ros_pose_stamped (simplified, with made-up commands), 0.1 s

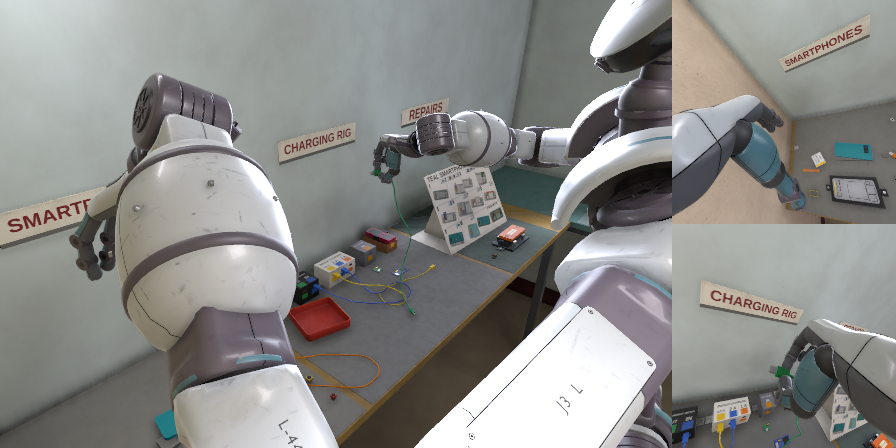R 578 -359 393, 40 -11 -91, 59 -73 34, 3, tips 24 40 132, 28 71 135, 9 55 79. L 621 414 489, 0 0 -100, -99 -17 0, 119, tips 22 14 152, 30 -130 154, 6 -130 154. Base. Camera 137 771 825, 41 -80 -44, -89 -46 0
right_pose: {position: {x: 0.5782, y: -0.3593, z: 0.3927}, orientation: {x: 0.915, y: 0.343, z: 0.171, w: 0.122}}
right_gripper: {position: 0.0031}
right_thumb: {thumb_x: 0.0240, thumb_y: 0.0396, thumb_z: 0.1325}
right_index: {index_x: 0.0278, index_y: 0.0710, index_z: 0.1352}
right_middle: {middle_x: 0.0088, middle_y: 0.0553, middle_z: 0.0790}
left_pose: {position: {x: 0.6213, y: 0.4140, z: 0.4887}, orientation: {x: 0.764, y: -0.645, z: -0.001, w: 0.002}}
left_gripper: {position: 0.1190}
left_thumb: {thumb_x: 0.0215, thumb_y: 0.0137, thumb_z: 0.1519}
left_index: {index_x: 0.0299, index_y: -0.1296, index_z: 0.1536}
left_middle: {middle_x: 0.0058, middle_y: -0.1301, middle_z: 0.1545}
base: {forward: 0.0000, left: 0.0000, turn_left: 0.000}

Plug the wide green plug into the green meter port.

right_pose: {position: {x: 0.5780, y: -0.3348, z: 0.3737}, orientation: {x: 0.932, y: 0.309, z: 0.157, w: 0.106}}
right_gripper: {position: 0.0000}
right_thumb: {thumb_x: 0.0254, thumb_y: 0.0494, thumb_z: 0.1288}
right_index: {index_x: 0.0293, index_y: 0.0610, index_z: 0.1301}
right_middle: {middle_x: 0.0089, middle_y: 0.0554, middle_z: 0.0790}
left_pose: {position: {x: 0.6210, y: 0.4140, z: 0.4881}, orientation: {x: 0.764, y: -0.645, z: -0.001, w: 0.003}}
base: {forward: 0.0000, left: 0.0001, turn_left: 0.000}
